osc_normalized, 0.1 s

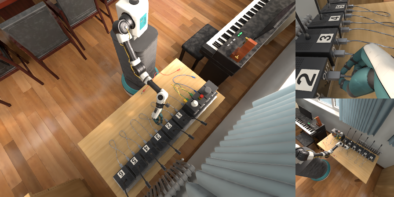R 617 -504 51, 65 -24 -72, -34 -94 1, 0, tips 12 37 123, 16 60 125, 7 44 69, -10 41 62, -22 41 54. Base. Camera 660 -735 1199, -21 28 -94, 81 59 0

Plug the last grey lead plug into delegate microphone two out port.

[-0.022, 0.004, 0.032, 0.000, 0.000, 0.000, 0.54, 0.003, -0.010, 0.001, 0.000, 0.010, -0.001, 0.000, 0.000, 0.000, 0.001, -0.003, 0.007, 0.000, 0.000, 0.000, 0.002, 0.000, 0.000]
